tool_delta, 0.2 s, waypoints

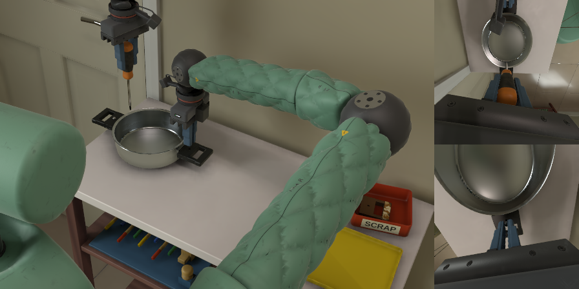R -32 889 1132, 0 100 0, 49 0 87, 7. L -192 723 1222, 0 100 0, -67 0 -75, 28. Base. Camera 972, 3 62 78, 100 -4 0

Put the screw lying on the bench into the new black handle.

R500499514500500501493 L500500500500500500472 B500500500
